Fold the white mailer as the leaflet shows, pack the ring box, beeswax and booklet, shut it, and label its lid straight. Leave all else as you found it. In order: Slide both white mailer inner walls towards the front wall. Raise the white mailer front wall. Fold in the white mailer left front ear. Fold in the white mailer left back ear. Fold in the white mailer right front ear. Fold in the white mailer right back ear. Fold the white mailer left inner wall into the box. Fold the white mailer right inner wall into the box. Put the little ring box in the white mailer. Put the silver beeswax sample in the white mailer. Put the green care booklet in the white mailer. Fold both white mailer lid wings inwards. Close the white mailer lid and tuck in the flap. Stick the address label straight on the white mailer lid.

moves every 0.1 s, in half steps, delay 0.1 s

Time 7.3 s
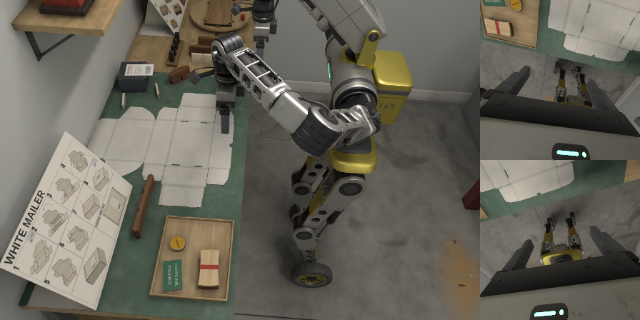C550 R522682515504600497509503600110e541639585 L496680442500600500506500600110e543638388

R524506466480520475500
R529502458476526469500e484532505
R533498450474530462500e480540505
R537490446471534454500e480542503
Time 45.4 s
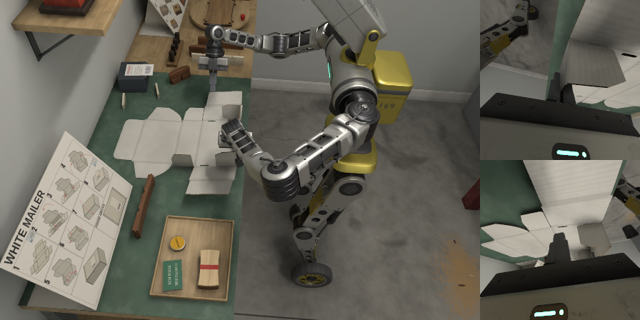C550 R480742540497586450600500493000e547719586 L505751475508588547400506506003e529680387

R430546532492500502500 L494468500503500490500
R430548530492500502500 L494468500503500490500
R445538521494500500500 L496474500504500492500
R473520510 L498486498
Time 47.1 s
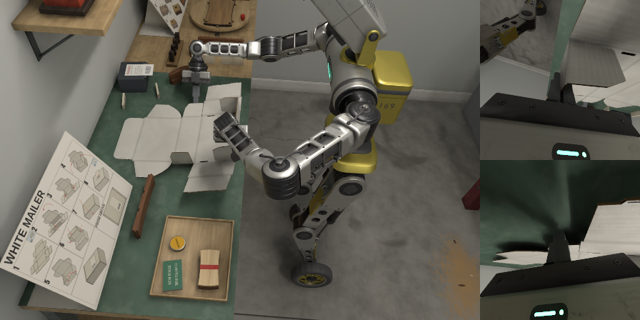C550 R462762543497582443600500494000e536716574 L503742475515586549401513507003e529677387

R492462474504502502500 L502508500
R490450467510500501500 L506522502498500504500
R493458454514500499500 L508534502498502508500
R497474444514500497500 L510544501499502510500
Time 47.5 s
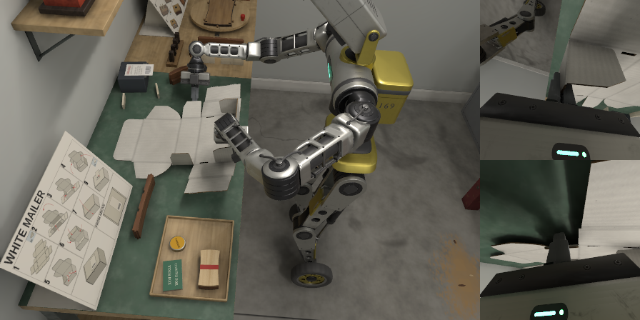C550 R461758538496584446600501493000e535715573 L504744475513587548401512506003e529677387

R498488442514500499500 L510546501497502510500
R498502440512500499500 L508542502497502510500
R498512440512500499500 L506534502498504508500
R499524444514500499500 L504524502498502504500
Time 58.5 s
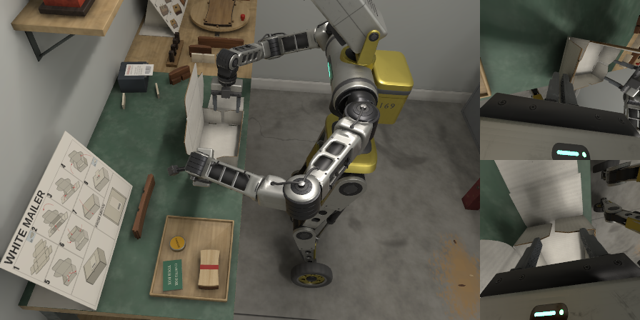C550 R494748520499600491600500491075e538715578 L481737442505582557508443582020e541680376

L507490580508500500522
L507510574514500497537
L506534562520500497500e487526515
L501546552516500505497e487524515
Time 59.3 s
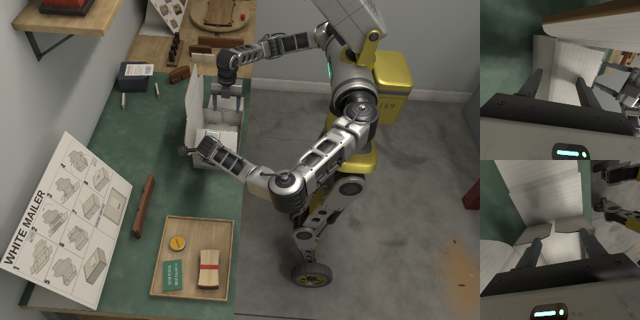C550 R494748520499600491600500491075e538715578 L482744467498577564513437577066e534684383

L501518512467496518500
L500522506465494516500
L500524504465492516500
L500524500465490516494
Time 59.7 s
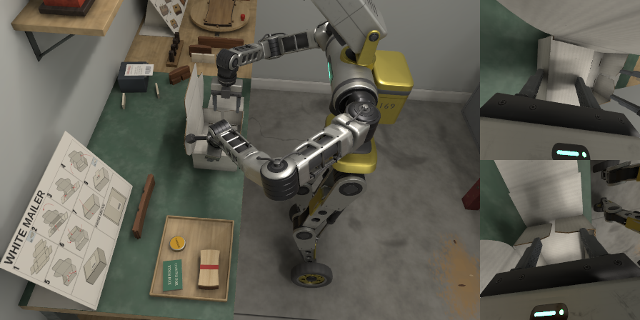C550 R494748520499600491600500491075e538715578 L483749470483590541517462591063e528679388

L502522498467490514500
L502524498467490512493
L500522496465488512500e467488554
R500510500500500500495 L502530498472490508500
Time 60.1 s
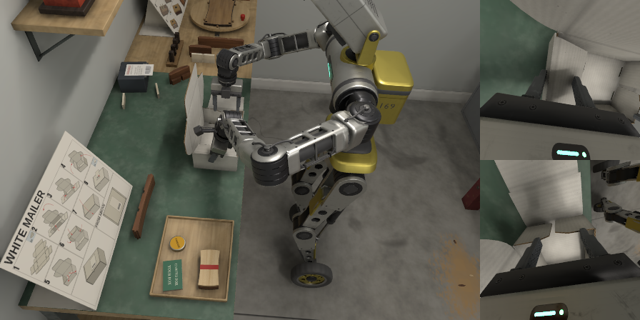C550 R494748520499600491600500491075e538715578 L483753469470594516513488598050e523676396

L504540498484494503500
R498510500502502500497 L506548498
L506546498496500498500
R496508500500500502500 L502534498
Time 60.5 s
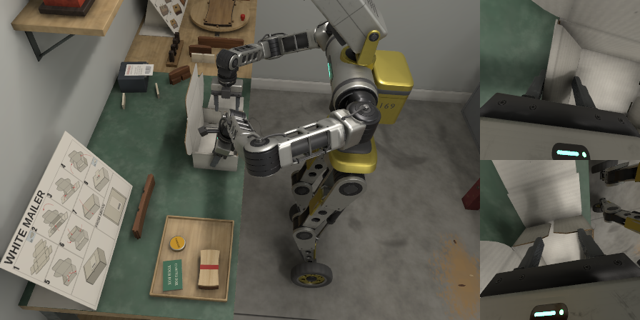C550 R495748520500600491600499490067e538715578 L484761469467594504509499600050e518677404

L500518498
L500506494500498500479
L499500484
L497500476498500500460
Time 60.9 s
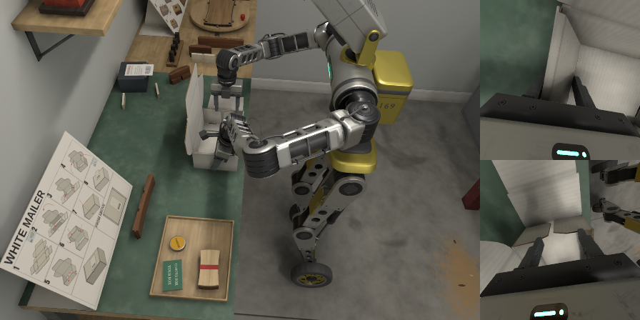C550 R494748520501600491600499491067e538715578 L484764468467594503508500600038e518680405

L497498480
L499500484
L497500490498500500497
hold
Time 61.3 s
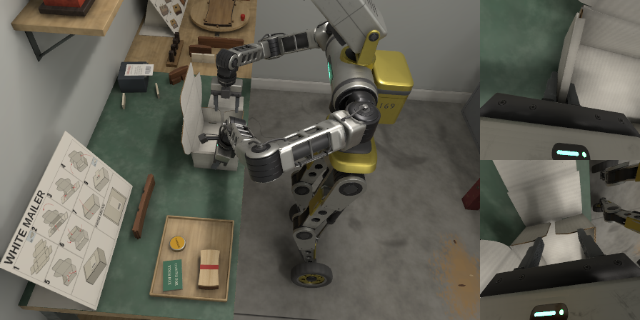C550 R494748520500600491600499491067e538715578 L484764465467594504509499600011e520680401

hold
L498500496498500500495
L498500496498500500495
L498500498500500500495
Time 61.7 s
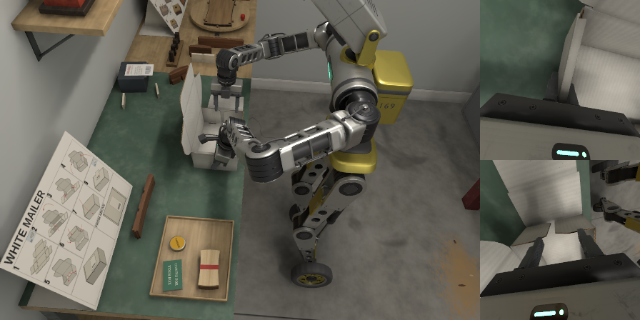C550 R494748520500600491600499491067e538715578 L484764464467594503509500600009e520680401

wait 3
L494508498500500506508e498500504
L492516498501500510500
L492526498501500510500
L496536498
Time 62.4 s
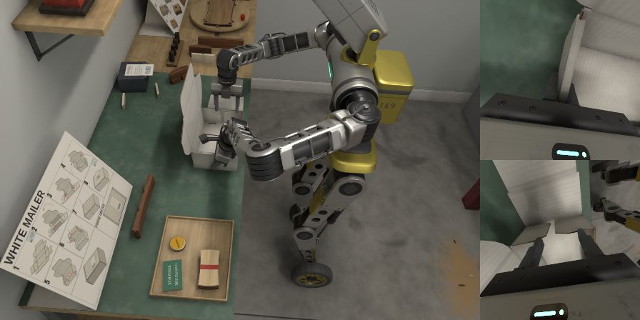C550 R494748520500600491600499491067e538715578 L483764464464593503508500600010e520679401

L498538498
L498536498500502502510
L496534498500502502504
L496532496500500504497
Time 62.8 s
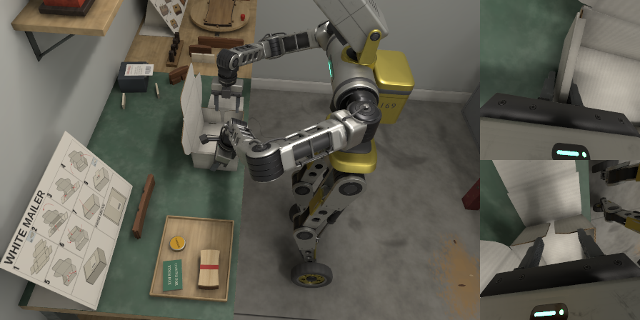C550 R495748520500600491600499491067e538715578 L483765465464593504509499600020e520680401

hold
L496532494498500504500
L496532494498500504497
hold
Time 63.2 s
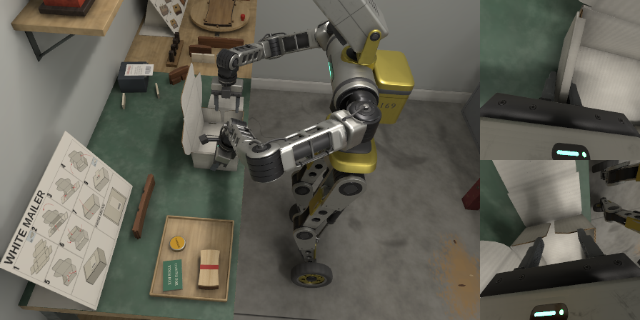C550 R494748520500600491600499490066e538715578 L483765465465593504509499600017e520680401

hold
hold
hold
hold
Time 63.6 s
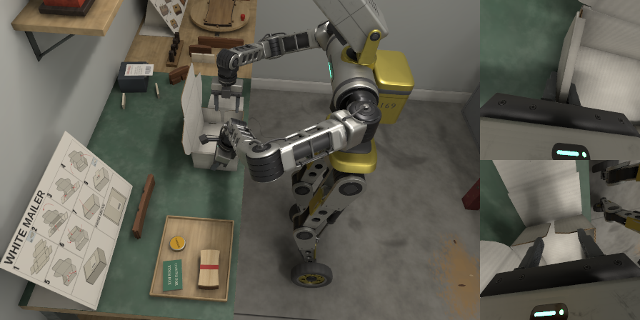C550 R494748520500600491600499490066e538715578 L483765465465593504509499600014e520680401

hold
hold
hold
hold
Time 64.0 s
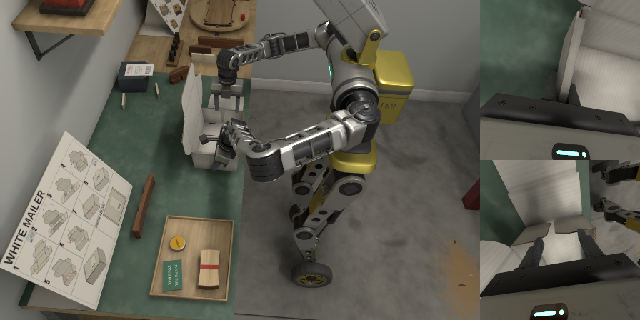C550 R494748520500600491600500490066e538715578 L483765465465593504509499600014e520680401

R496488508498492502495 L494516494
R495468520494484504487e500476530 L494502494498500506495
R494464530493478508500e509472544 L494498496
R494476538491472509492 L494500498500500506495
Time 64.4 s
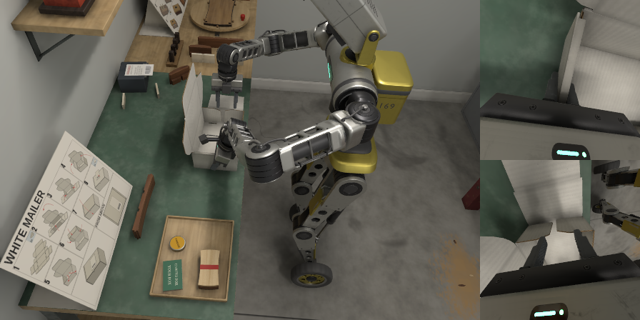C550 R494744523498599488600501498053e538713581 L483765464465593503509500600010e520680401

R496484540489468509500 L496500500500500504495
R497486542489468509491 L498502500500500504495
R497486542489468509500
R499486542488468507492
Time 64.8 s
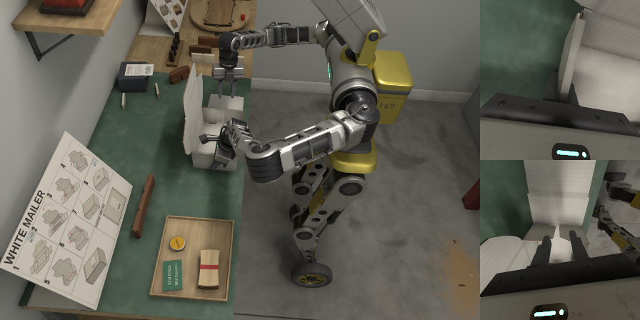C550 R493740531496598481598508518036e543710590 L483764464463593503509500600009e520680401

R499488542488468507500
R496488540489468509492
R499486542489468509500
R499488544489468509495
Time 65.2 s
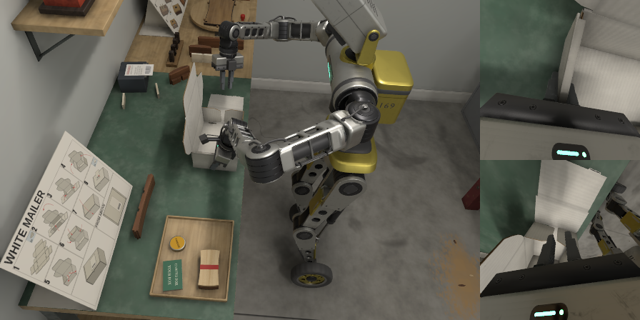C550 R493737541496595470589517542020e549708598 L483764464463593504509500600009e520680401

R499504550493470508500 L498502500504500502500
R498520558495470510495 L498502500510500501500
R498526562495470512500 L498502498514500501500
R498526562497470512497 L498502498514500501500
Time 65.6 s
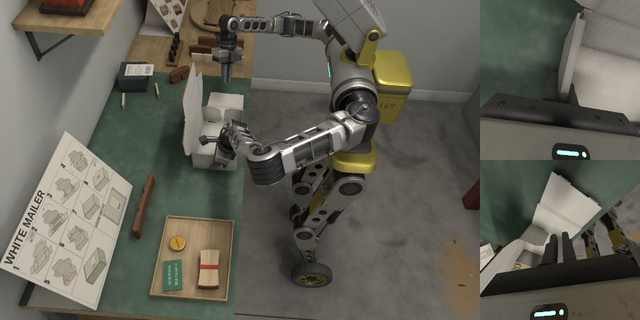C550 R493738552496593464576526560010e555706604 L483764464464593507509496599009e521680399

R498528562497470512500 L498502498514500501500
R498528562497470512495 L498502500514500501500
R500526560497470512500 L498502500514500501500
R499524554497474512500 L498502500512500501500
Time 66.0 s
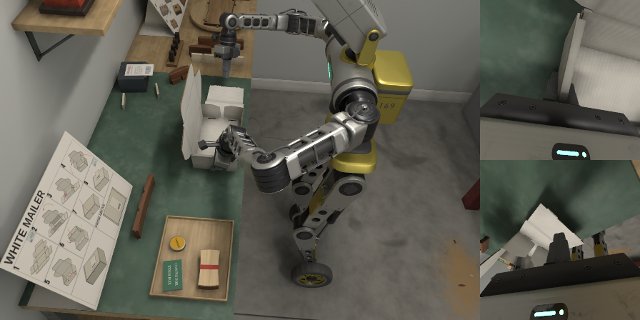C550 R492744566496592460558534574000e562705608 L483764464464592516509486599009e524681395

R498516536496482508500 L498502500508500502500
R499508516
L498502500502500502500
hold
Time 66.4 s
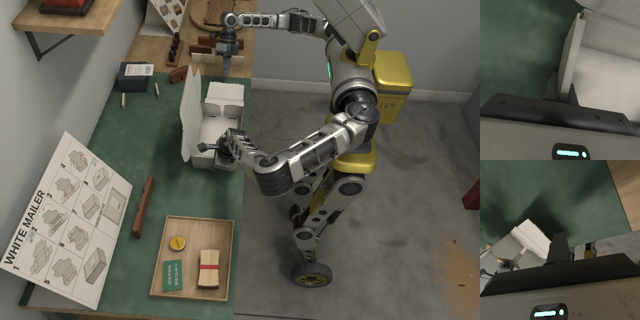C550 R492746572496591458548539579000e565705609 L483764464465591520509482598009e525682392

hold
hold
R497504490502488508500
R495512478505474514500
R494522474503470514500
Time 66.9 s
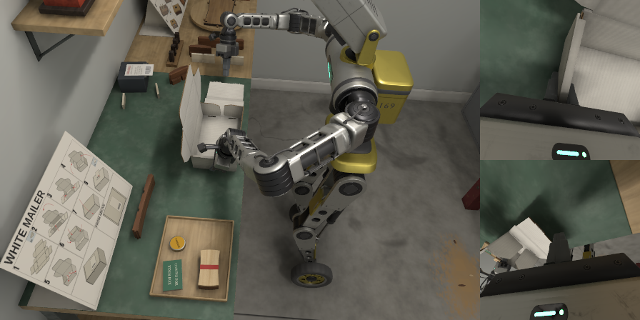C550 R492747571496591459542539582000e564705609 L483764464465591520509481598009e525682392

R494530474501470514500
R496532474501470514500
R498524474503470514500
R498492474503478510500
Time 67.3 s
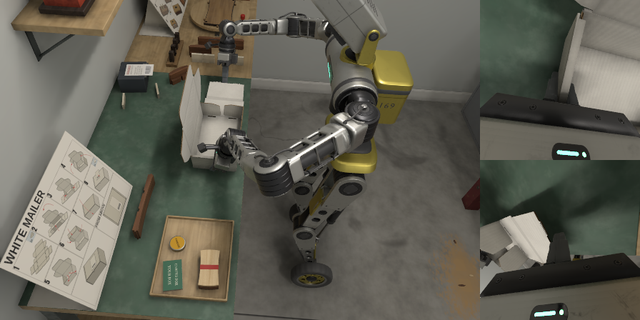C550 R491753565496591459518541589000e563708607 L483764464465591520509481598009e525682392

R498462472498488506500 L498502500500500502500
R496454468490494503500 L498502502492500502500e489494515
R495466458482496501500 L498502504484500505500
R495480454476498501500e496504496 L498502508478500505500
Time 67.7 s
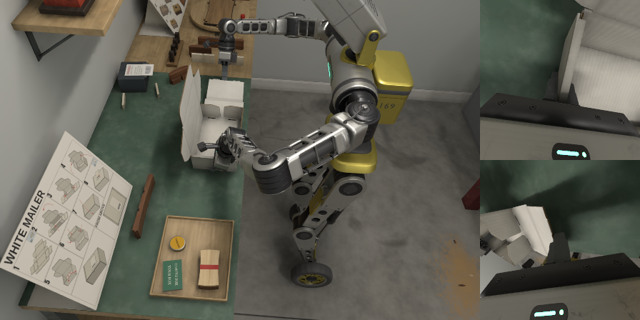C550 R491747560495590457508543590000e561708606 L483764463465592518508484598009e524681393

R495482452474500502510 L498502508476500505500
R495468448482502499500 L498500508486502505500
R494454442492502498525
R494456436496500500500
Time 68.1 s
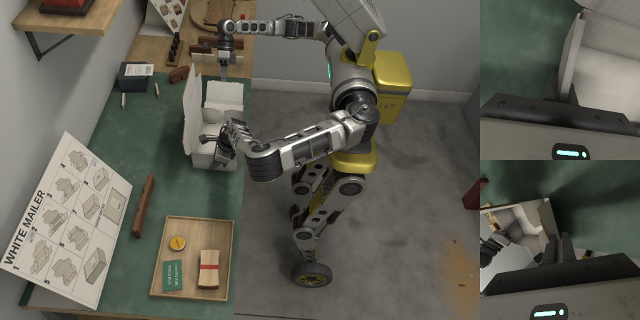C550 R490742550495582444507557582010e559709604 L483764464464593503508500600009e520680401

R494472430494500500522
R491490424492500500500 L500502502
R491502422490500503532
R494524434482500503500
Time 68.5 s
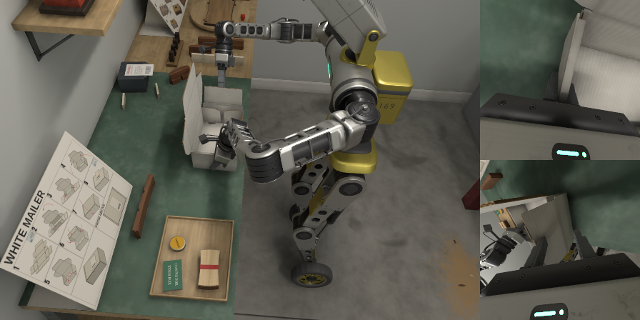C550 R488735533495580440507561579067e553711599 L483764464463593503509500600009e520680401

R495544448480500503493
R493546454495502512500
R491540450513502521490
R494530460527502520500
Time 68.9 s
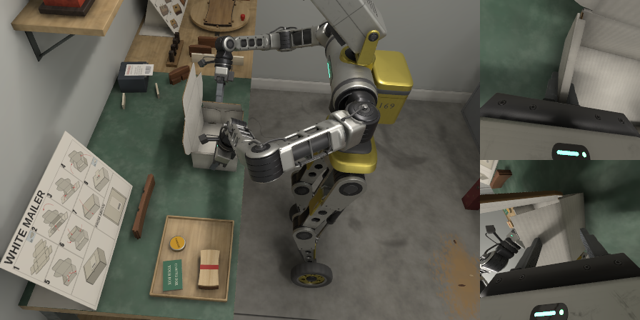C550 R487742523491574433504567574075e553717594 L483764464464593503509500600009e520680401

R496522474533502516500
R497516486535504512500
R500520492537506510495
R500522496537508510500
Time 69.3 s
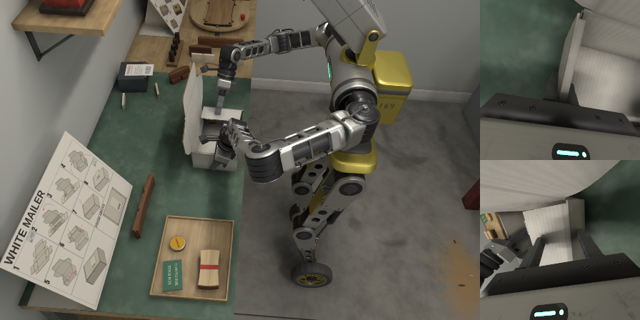C550 R486747517480585451498550587065e549717591 L483764464464593504509500600009e520680401

R500522500537510510497
R502522502535510508500
R502522502534510506493
R502524504536510506500
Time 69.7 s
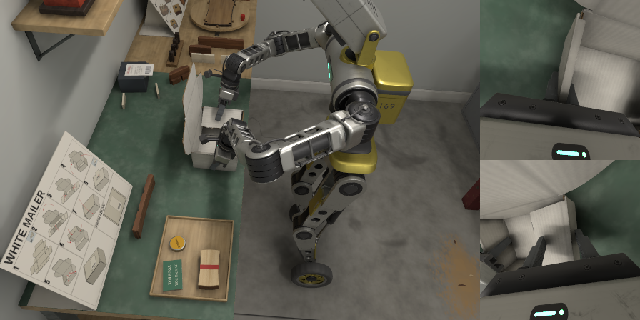C550 R486752517471593480503522597051e544717586 L483764464464593504509500600009e520680401

R504526504534510504500
R506532504522506501500
R504540502510504499500
R504544502506502500500
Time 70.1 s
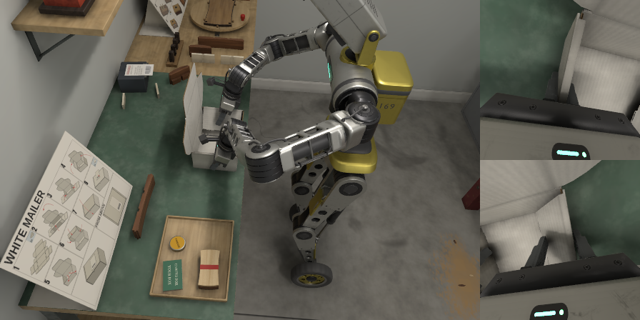C550 R487756517467594499508503600050e540717579 L483764464464593504509500600009e520680401

R504540500
R504526500504500500500
R502510502502500500479
R501500512
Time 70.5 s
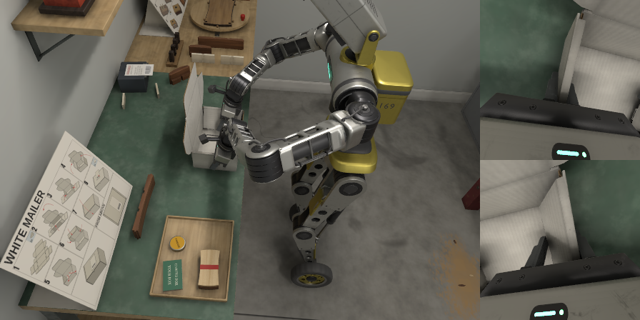C550 R488764517467594503509500600050e541720578 L483764464464593504510500600009e520680401

R501500520500500500462
R503498518
R503500516e503490516
R500500508
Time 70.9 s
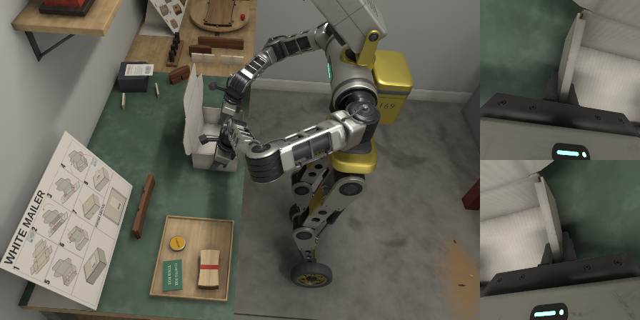C550 R488764521467594503509500600011e543720581 L483764464464593503509500600009e520680401

hold
hold
R500500502500500498495
R500500500500500498495
